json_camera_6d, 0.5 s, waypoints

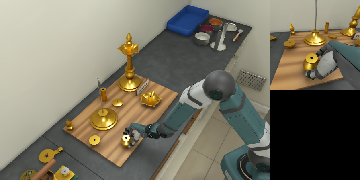R -39 246 1180, -57 73 37, -40 -64 65, 33, tips 15 13 124, 15 78 125, 6 44 69. Base. Camera 1045, 0 -71 -71
{"arm": {"position": [-0.039, 0.246, 1.180], "rotation": [-0.714, -0.226, -0.662, -0.404, -0.640, 0.654], "gripper": 0.033, "thumb": [0.015, 0.013, 0.124], "index": [0.015, 0.078, 0.125], "middle": [0.006, 0.044, 0.069]}, "base": [0.000, 0.000, 0.000]}

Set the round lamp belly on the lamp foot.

{"arm": {"position": [-0.045, 0.201, 1.148], "rotation": [-0.714, -0.228, -0.662, -0.396, -0.648, 0.651], "gripper": 0.018, "thumb": [0.017, 0.045, 0.117], "index": [0.018, 0.047, 0.117], "middle": [0.006, 0.044, 0.063]}, "base": [0.000, 0.000, 0.001]}
